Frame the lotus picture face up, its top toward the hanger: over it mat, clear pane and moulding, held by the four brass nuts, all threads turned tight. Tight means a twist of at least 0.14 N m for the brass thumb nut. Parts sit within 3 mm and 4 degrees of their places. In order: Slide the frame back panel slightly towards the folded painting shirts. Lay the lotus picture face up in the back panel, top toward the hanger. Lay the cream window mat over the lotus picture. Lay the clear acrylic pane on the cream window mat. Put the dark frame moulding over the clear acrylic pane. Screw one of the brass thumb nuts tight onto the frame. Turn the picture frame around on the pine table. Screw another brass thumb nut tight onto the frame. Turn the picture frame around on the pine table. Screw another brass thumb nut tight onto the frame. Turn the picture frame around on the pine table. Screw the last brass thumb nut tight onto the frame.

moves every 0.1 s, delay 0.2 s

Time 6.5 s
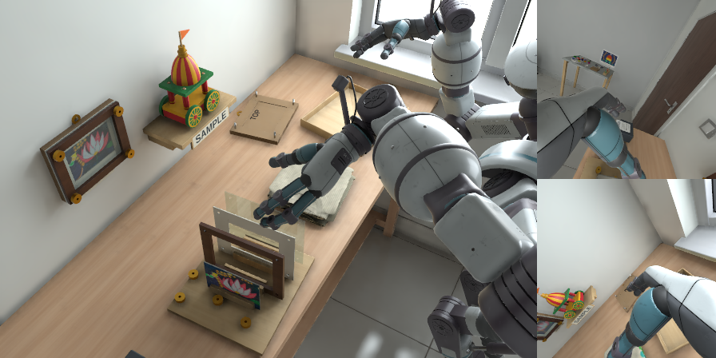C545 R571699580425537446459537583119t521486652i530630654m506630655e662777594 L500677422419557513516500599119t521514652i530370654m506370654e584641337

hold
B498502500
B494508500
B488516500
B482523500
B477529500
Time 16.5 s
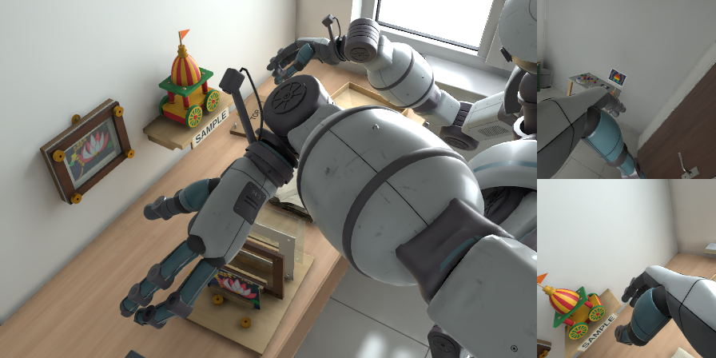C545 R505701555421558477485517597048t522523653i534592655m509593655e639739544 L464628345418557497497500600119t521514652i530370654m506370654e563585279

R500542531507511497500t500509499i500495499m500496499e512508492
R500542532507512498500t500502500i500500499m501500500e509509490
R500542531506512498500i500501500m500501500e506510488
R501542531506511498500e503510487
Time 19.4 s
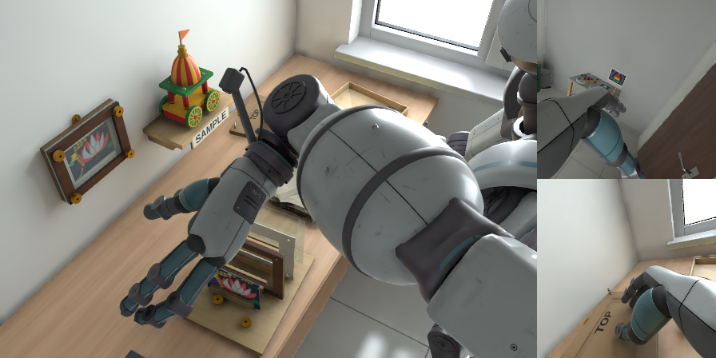C545 R502772604432564536535485593043t523527653i534590655m509591654e639752527 L464627345418557497496500600119t521514652i530370654m506370654e563585279

hold
Rt496498500
hold
R500504498500501499500t495498500m499499501
R500504496500503499500
R499505493500505499500t494497500
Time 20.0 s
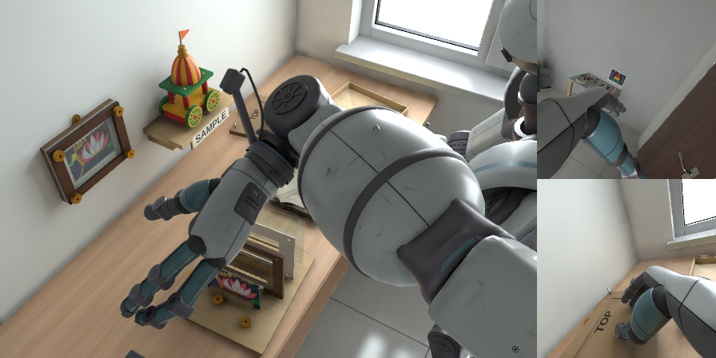C545 R502772604432564536535485593043t524527653i534590655m510591654e639752527 L464628345418557497496500600119t521514652i530370654m506370654e563585279

R499505489500507499500m499498500
R500505487499509500500
R499505486499510500500t494496500m499498499
R499505487500510499500t495495500
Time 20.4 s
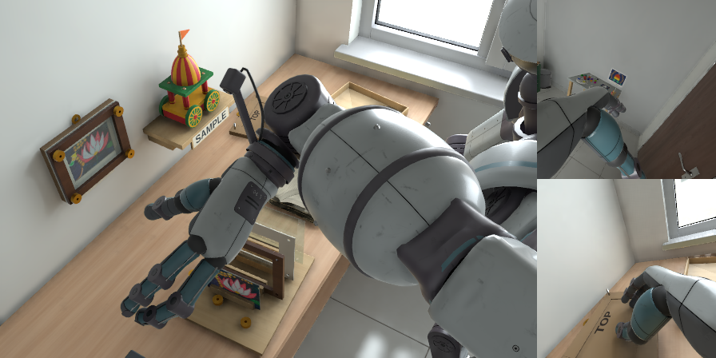C545 R502772602434564540540484590043t523528653i534590655m509591655e636754524 L464627345418557497496500600119t521514652i530370654m506370654e563585279

R499505487500509499500m499498499
R499505490500507499500
R500505494500505499500t495495501
Rt495494501
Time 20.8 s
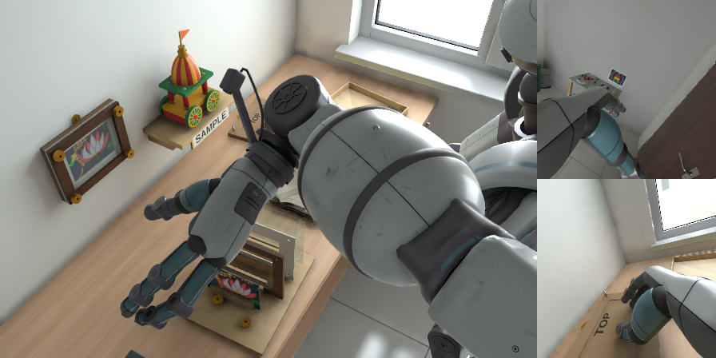C545 R502772596440563548552485584042t522527653i534590655m509590654e630757517 L464627345418557497496500600119t521514652i530370654m506370654e563585279

R500505499m500499500
Rt494494500
Rt494494500
R499505500499501499500t494493500m501500500
R499505499499502498500m500501500
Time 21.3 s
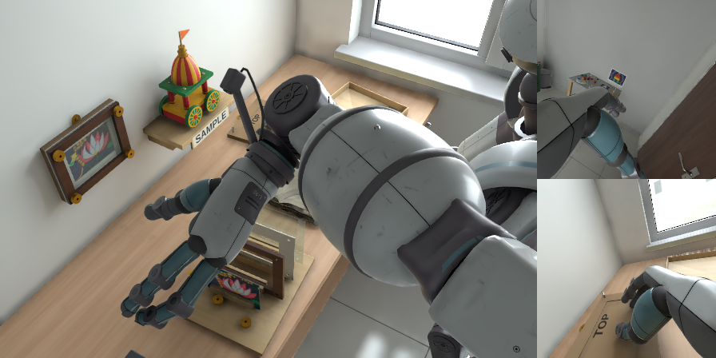C545 R503772595442563551556485582042t522527653i534590655m509589654e628757515 L464627345418557497496500600119t521514652i530370654m506370654e563585279

R499505498499503497500m500501500
R498504496498506497500t493493500e486498497
R497504495496508496500
R497504494496509495500
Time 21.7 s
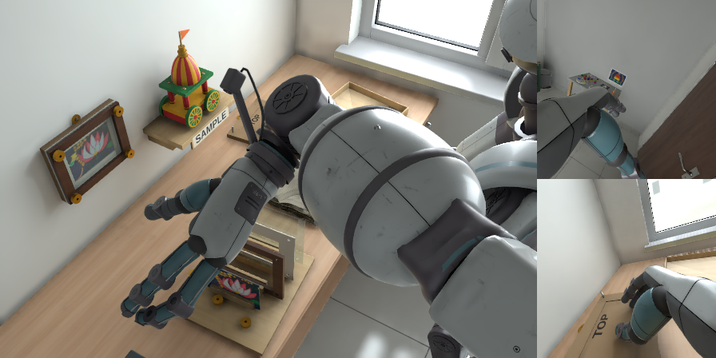C545 R503772595444565552557485581043t523526653i534590655m509590654e626757514 L464627345418557497496500600119t521514652i530370654m506370654e563585279

R498504495496509495500t493494500
R498504495497507496500
R499504497498505497500
Rt492495500
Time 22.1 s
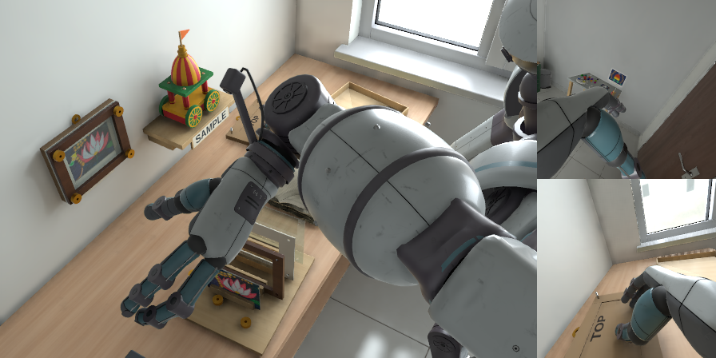C545 R502772593453570554566487574044t522525653i534590655m509590654e618756511 L464627345418557497496500600119t521514652i530370654m506370654e563585279

hold
R500505500
hold
R500504500t496499500i500498500m500499500 L499501502501500499500t500499501i500501501m500502500
R500499500t499504500i500495500m500495500 L500505506504502496500t500495501i500505501m500505500e505498500
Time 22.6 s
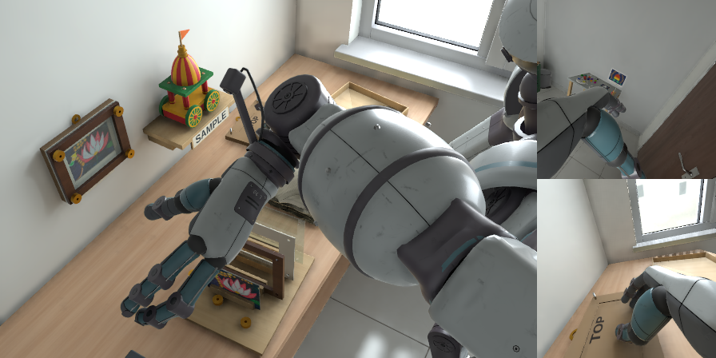C545 R502772592457571555569487571045t522525653i534590655m509590654e615756510 L464627345418557497496500600119t521514652i530370654m506370654e563585279

R501491499t499505500i500495500 L501510510509504492500t500492501i500508501m500508500e505504496
R502476498t500505500i500494500m500495500 L504517518516508486500t500489501i500509500m500510500
R503462497501500499500t501505500i500495500m500495500e498495507 L505525524523511480500t500488501i500505499m500511500
R504456494502499496500t500505500i500497500e499494511 L505531528529513475500i500503498m500511500
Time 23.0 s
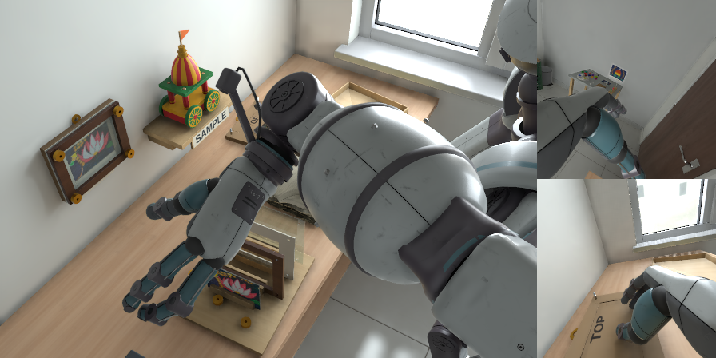C545 R502771592457572555569487571038t521527653i534586655m509586654e615756510 L464630348421561503499493600113t521510653i530379656m506375654e564585278

R505455492505497493500t500501500m500501500e502494514 L504533532533514473500t500496499i500504499m500511500
R507455490509492487500t501506498i500497499m500498499e510493519 L504533536535514473500t500499498i500507499m500511500
R510455488514488481500t500501500i500499500m500499500e518492526 L504531538536513474500t500496499i500510500m500511500
R513457486519485475500t500504500i500498500m500498500e526489533 L505526540538511475500t500492500i500510500m500511500
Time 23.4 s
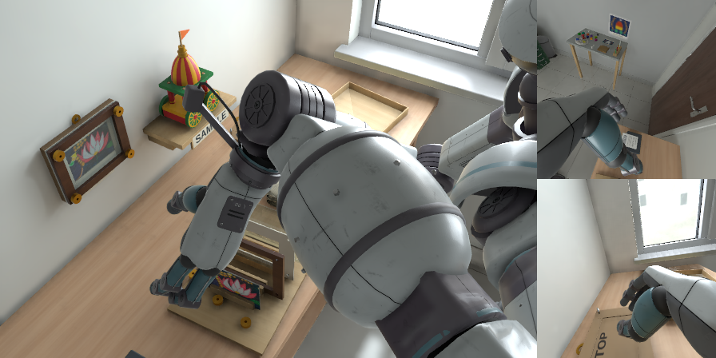C545 R504753589459572557567481572029t521533653i534581655m509582654e614754515 L468642362447574543507454588090t522497654i530385655m506388654e558605269

R514461484522484470500t500508498i499496499m500497499e531486538 L505522540540509476500t500490500i500511500m500512500
R514463483523484468500t500500501i500501500m500500501e532481540 L503516538542504477500t500489500i500511500m500512500
R514466482523485467500t500498500e532478540 L500511536543500478500t500490500i500511500m500511500
R514469483524487466500t500495501m500502501e531475538 L495508532543495479500t500490500i500511500m500511500
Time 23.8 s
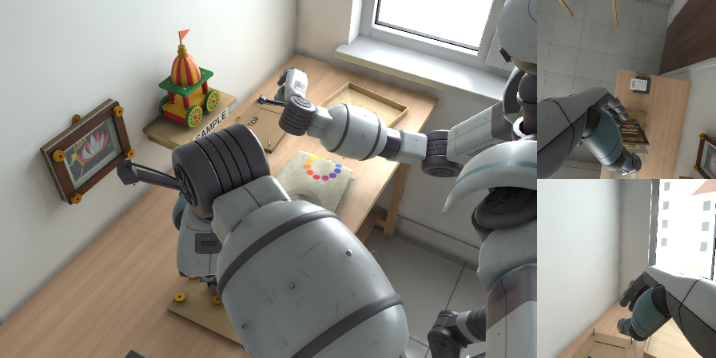C545 R509734584471568568538443573022t521537653i534579654m509581654e624749528 L471652380480550584494414550071t522491654i530397655m506402655e553625264

R514472483525489466500e529474536 L491507528542490479500t500490500i500511500m500511500
R514475484525491466500e527473534 L485506523539484479500t500490500i500511500m500505500
R514478484526493466500e526472532 L480507520537480478500t500490500i500511500m500505500
R514480485526495467500e525471529 L478510515533478477500t500489500i500506500m500503500
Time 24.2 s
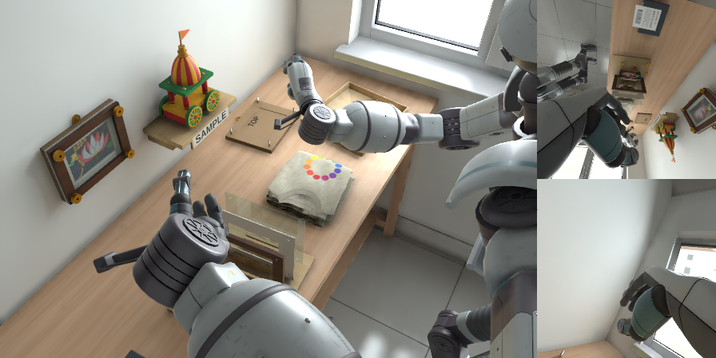C545 R516719577486550585490414549026t521535653i534581655m509581655e636739544 L470653395482497598465407490044t521479654i530411655m506416655e555632262

R513484486525496469500e524472525 L476514511528477476500t500498500i500502500m500501500
R511488489521497475500e520477519 L480516506520479479500t501489497i500508497m500505498
R508492492516498482500e515483514 L485517503512484482500t500498500i500501500m500501500
R507494494513499485500 L489516502508487485500t500496500
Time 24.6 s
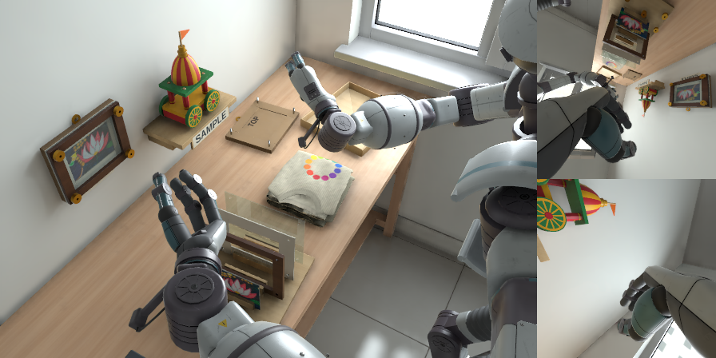C545 R522709571496519598446417514026t521535653i534581655m509582655e646727556 L459654402447464577451439438026t522467654i530421655m506421655e554641261

R506494495512500486500 L489515502508488486500t499502501i500497501
R506494495512500487500 L490514502507489486500t501488497i500507498m500503499
R505496496510500490500 L491513501505491488500t500498500i500501500m500500499
R504498496508500492500 L494511501503493491500i500498500m500499500
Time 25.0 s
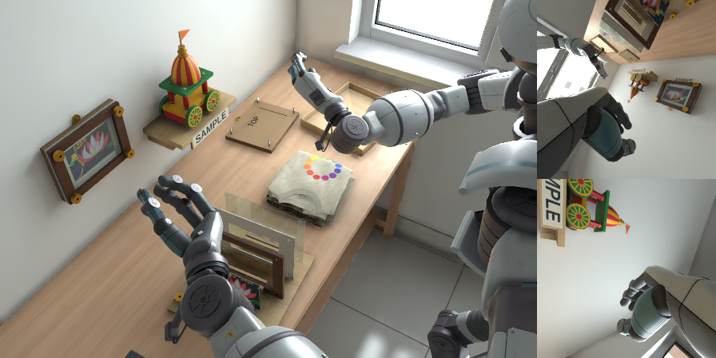C545 R525705568497498600427431497026t521535653i534581655m509582655e652721561 L452661402425469558455461420021t522464653i530422655m506422654e552649262

R504498497507500493500 L496510501502494492500
R504497497508500493500 L496510501501495491500i500498501
R504498497507500493500e506490506 L495510500502495491500
R504499497507500493500 L495511501502494491500
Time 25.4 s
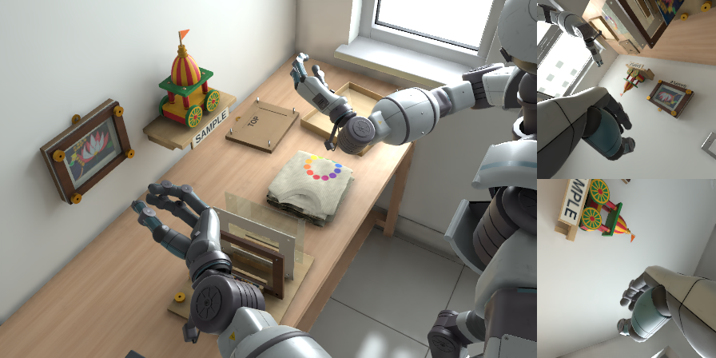C545 R527703567496486599419442488026t521535653i534581655m509582655e655718563 L449666402415478547459472413018t522461653i530422654m506422654e551655262

R503498497507500493500 L495510501502494492500
R504498496508500492500 L495511501502495491500
R507496495514501487500 L495519502502493484500
R512495492522501480500 L494532504501490475500e486510508
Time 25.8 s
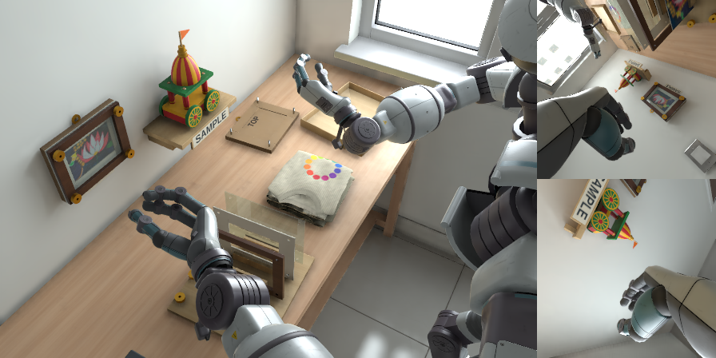C545 R529701565494475597414453482026t521535653i534581655m509582655e658714565 L446671402409488540463479409019t522462653i530422655m506422654e550663263

R516496490529501476500 L495540506500489468500e478491509
R517495491533502474500 L498544507499490465500
R517497491534502475500 L503545508498494465500
R517498491533502476500e532463509 L508544508498498466500
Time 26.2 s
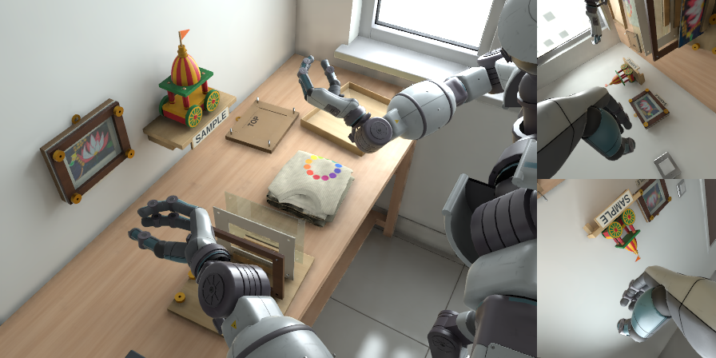C545 R533698561485451586405483474026t522535653i534581655m509582655e666706569 L444684402405518527471492405019t522462653i530422655m506422654e545667266

R516499491532501478500e530463508 L510538509498501467500
R515499493528501482500e527467505 L513531509499504470500
R513501494525500485500 L514526510500506473500
R512499494524500486500 L514522510500507474500
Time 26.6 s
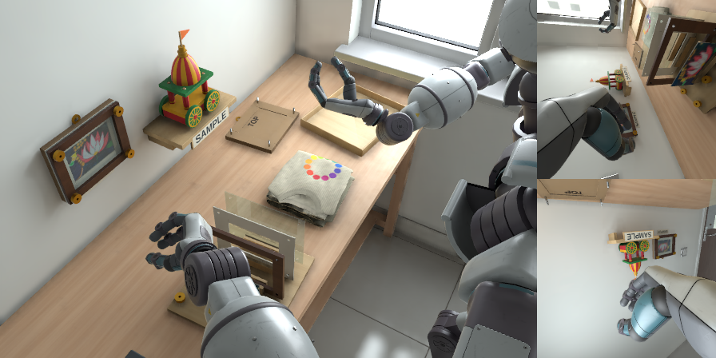C545 R539696556465424555406528480026t522535653i534581655m509582655e680691573 L447704405424561522475503403019t522462653i530422655m506422654e534658270

R511502495524500487500 L516520509501508474500
R511502495523499488500 L518516510502510475500
R511502495523499488500 L519515510503511476500
R512502494526499487500 L521518512504513474500e474494523
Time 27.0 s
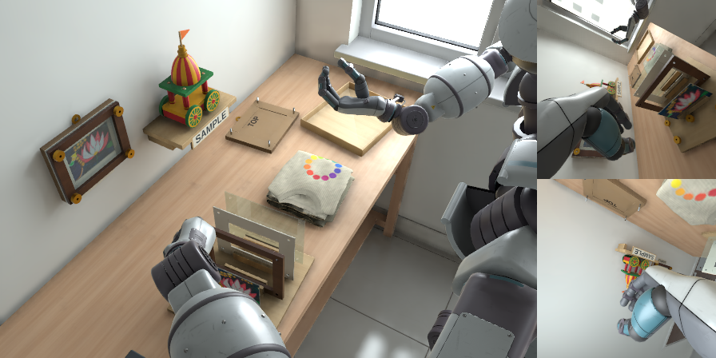C545 R544696552448418526415552495026t522535653i534581655m509582655e689680573 L455715410455585528468515406019t522462653i530422655m506422654e526653276

R514503493531498485500 L525522514505515471500e468497528
R515507492534497484500 L524527514505515472500
R516511491536496483500 L518532512504512478500
R515518491533496485500 L512534507503508486500
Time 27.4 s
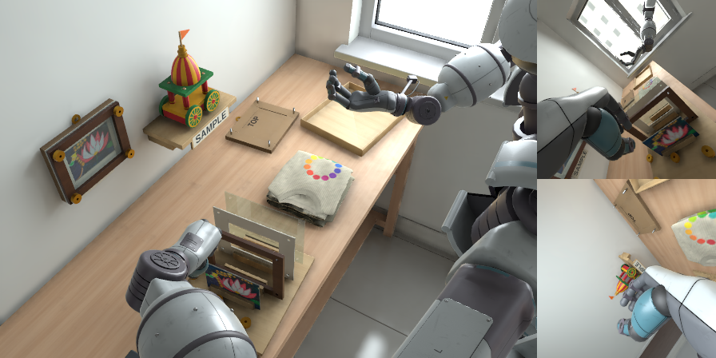C545 R548698548433426494426565517026t522535653i534581655m509582655e698668572 L467723415496592538461534414019t522462653i530422655m506422654e515650284

R512526493526496489500 L506527503
R507529495516497493500 L502517500500501498500e496509505
R503524498508499496500
R501516500
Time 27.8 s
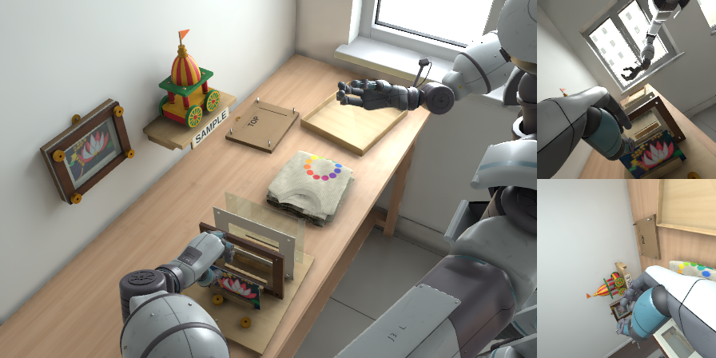C545 R554707543421452461438565544026t522535653i534581655m509582655e706658570 L473735419521588542459547422019t522462653i530422655m506422654e505653294

R500507500
hold
hold
R500500499
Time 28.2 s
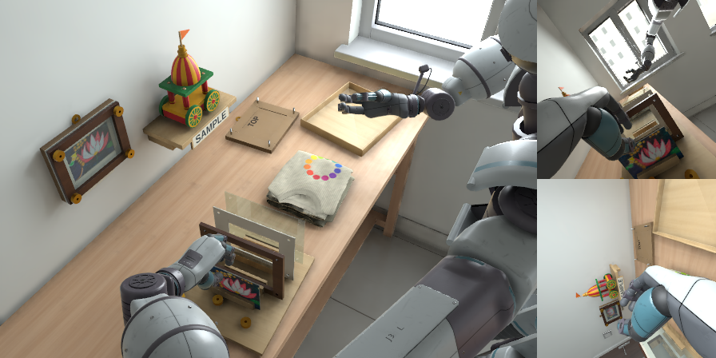C545 R555714543420458457440564548026t522535653i534581655m509582655e705660570 L473737419522588542459547422019t522462653i530422655m506422654e505654294

L500501500
L501506501
L502512503
L504519505e498512503
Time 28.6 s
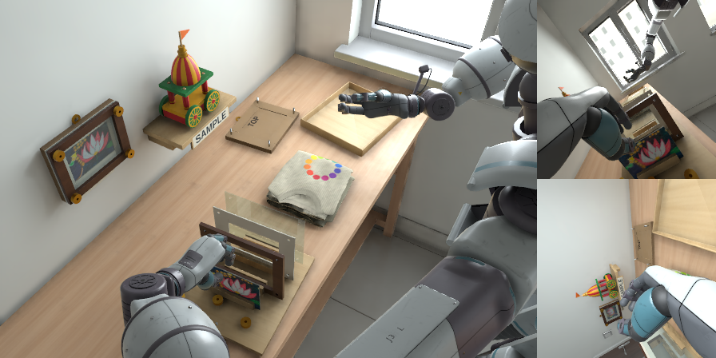C545 R555714542420458457440564548026t522535653i534581655m509582655e705660570 L473737419522588542460547422019t522462653i530422655m506422654e505654294

L505524507e498518504
L506525508e497520506
L505521508e497515506
L504516506e498511504
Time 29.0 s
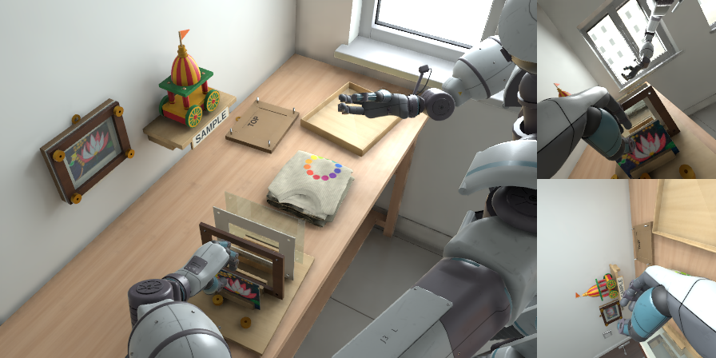C545 R555714542420458457440564548026t522535653i534581655m509582655e705660570 L475746421522588542460547421019t522462653i530422655m506422654e504659296

L502509504e499508502
hold
L501501501
hold
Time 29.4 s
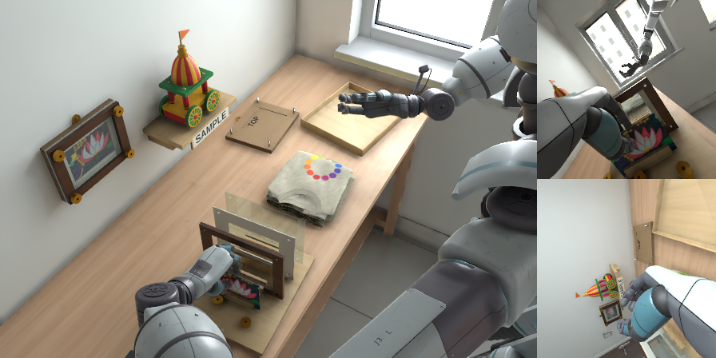C545 R555714542420458457440564548026t522535653i534581655m509582655e705660570 L476752424522588542460547422019t522462653i530422655m506422654e502664298

hold
Lt500498500i500503499m500501500
Lt500495500i500506500m500505500
hold
Lt499496500i500505500m500505500
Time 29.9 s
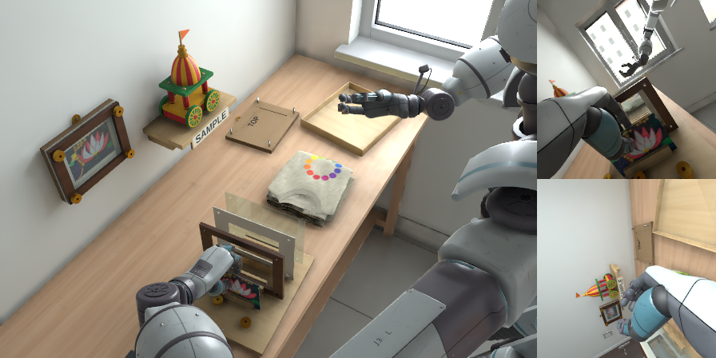C545 R555714542420458457440564548026t522535653i534581655m509582655e705660570 L477752424522588542460547422019t522462653i530423655m506422654e502665298

Lt499496500i500506500m500505500
Lt500496500i500506500m500505500
Lt500496500i500506500m500505500
Lt500495500m500505500
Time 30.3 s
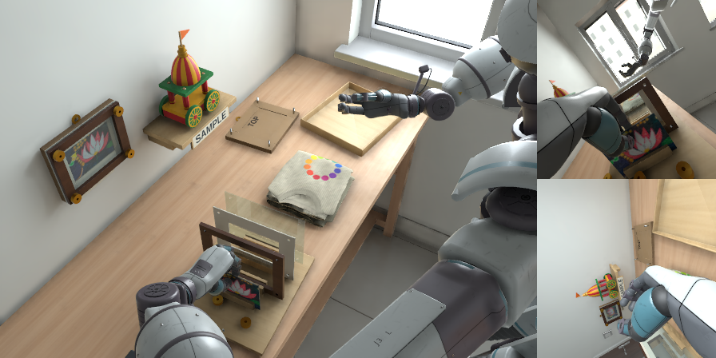C545 R555714542420458457440564548026t522535653i534581655m509582655e705660570 L477752424522588542460547422007t521456653i530429655m506428654e502665298

Lt500499500i500503499m500500499
Lt501491497i500508497m500502499
Lt502482493i500514494m500504497
Lt503476491i499517493m500507497
Lt503478491e502503498
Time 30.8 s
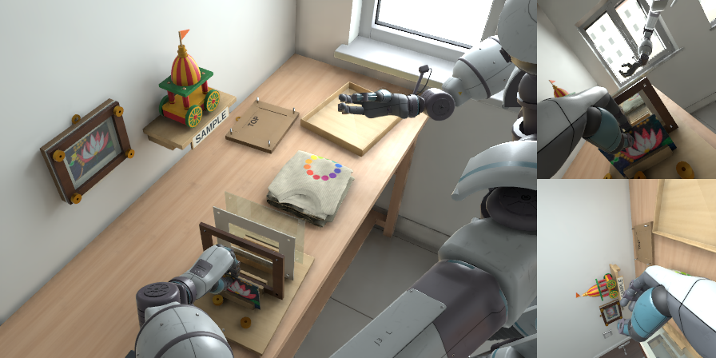C545 R555714542420458457440564548026t522535653i534581655m509582655e705660570 L477752424522588542460547421000t521453653i530433655m506432654e502664298

L500499500t502478491i499517493m501507497
hold
hold
hold
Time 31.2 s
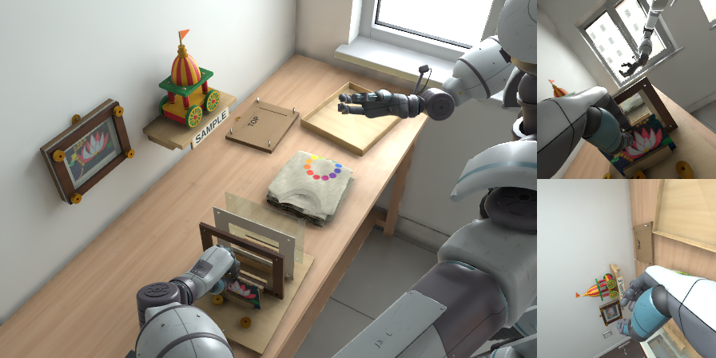C545 R555714542420458457440564548026t522535653i534581655m509582655e705660570 L477752424521588542460547421000t521452653i530434655m506433654e503665298

L500499499
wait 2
L500498500
L500494499
L500489499500500500500
L499482498498500502500
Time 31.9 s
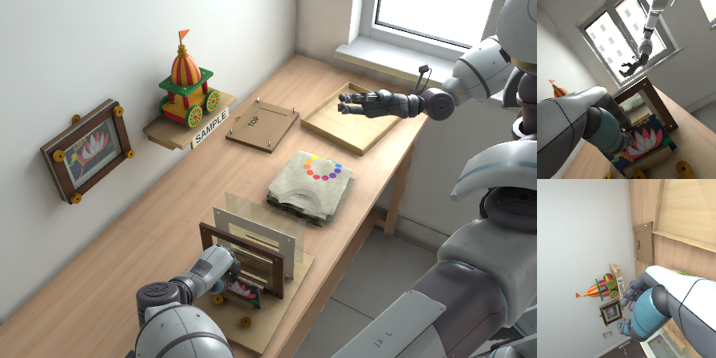C545 R555714542420458457440564548026t522535653i534581655m509582655e705660570 L477752424522588541460547421000t522452653i531434655m506433654e503665298

L498476496494500503500
L496473493489500505500
L496473490483500508500
L495471490479499509500t503477491i498514494
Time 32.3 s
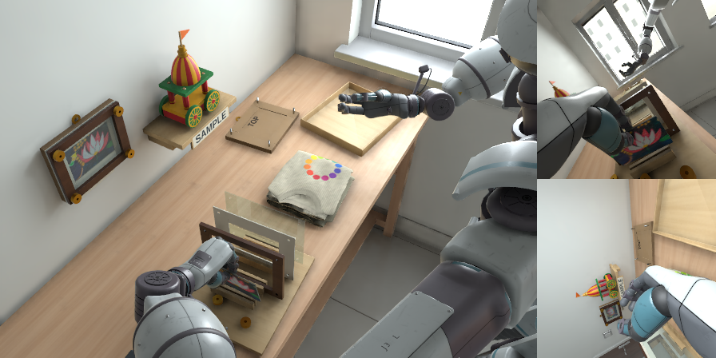C545 R555714542420458457440564548026t522535653i534581655m509582655e705660570 L476744422518591536458540419000t521453653i531436654m506433654e505662295

L495466494478496507500
L497460502480493502500
L501456511483490497500
L504454519488487492500e487484516
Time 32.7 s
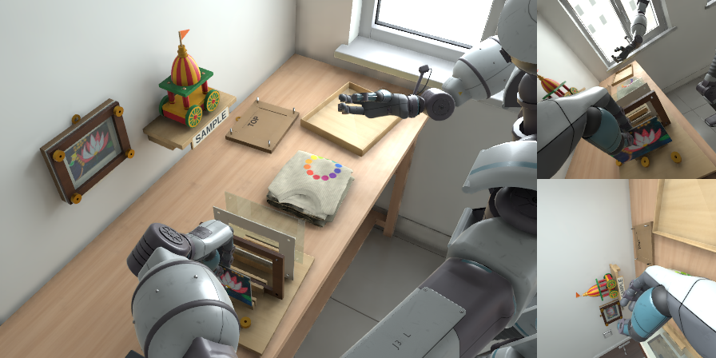C545 R555714542420458457440564548026t522535653i534581655m509582655e705660570 L473731417508599508459511409000t521453653i530436654m506433654e505655294

L506453524492485489500e488484515
L508453526495484488500e489486515
L509455527495484487500e489488515
L510457530495484487500e488486518
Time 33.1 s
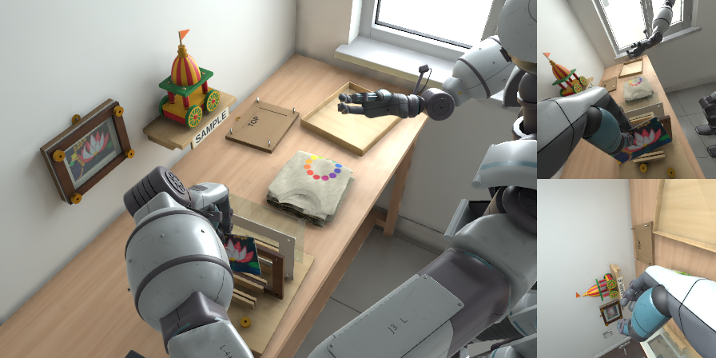C545 R555714542420458457440564548026t522535653i534581655m509582655e705660570 L475711425519598494477499403000t521453653i530436654m506433654e500649300

L511461533495483487500e487486521
R500500501 L512468538495483487500e487487521
L515477542495483486500e485489526
L517485546496483487500e485490528
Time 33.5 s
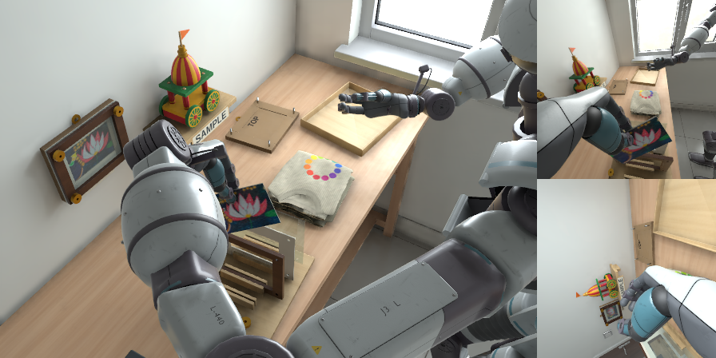C545 R555714542420458457440564548026t522535653i534581655m509582655e705660570 L480693438538592494501493400000t521453653i530436654m506433654e495643307

L518492547496483487500e486489529
L519498548496483488500e486489532
L520502549496484488500e486491534
L521506549495485488500e486494536
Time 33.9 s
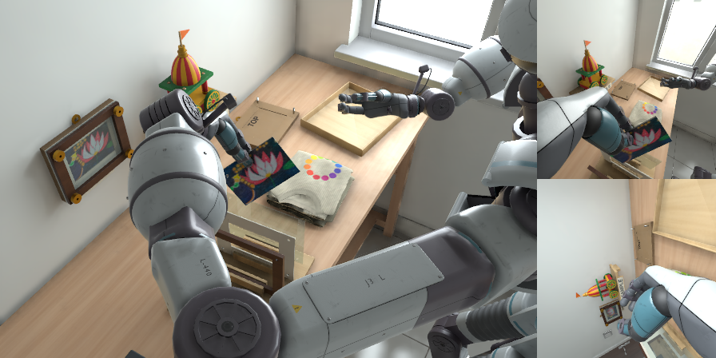C545 R555714542420458457440564548026t522535653i534581655m509582655e705660570 L488687458556583500523484404000t521453653i530436654m506433654e488638319

L520504549496485489500e488491536
L519505549496484489500
L520506549496484489500
L520505549496484489500e492489539
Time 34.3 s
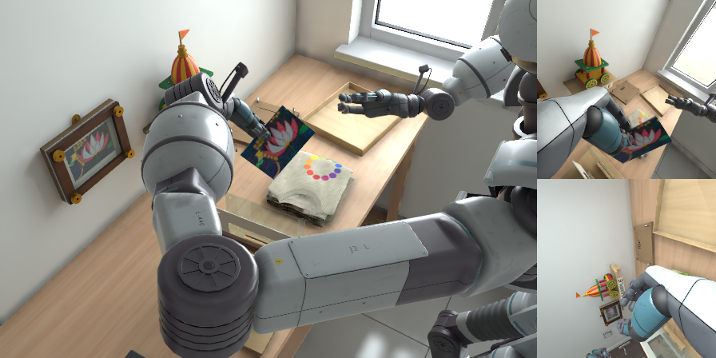C545 R555714542420458457440564548026t522535653i534581655m509582655e705660570 L497688479569572508540471413000t521453653i530436654m506433654e482634335

L520505548496484489500e494486541
L520505548496484489500e496485543
L521506548496484488500t504477491e497488544
L521505549496484488500e499486545
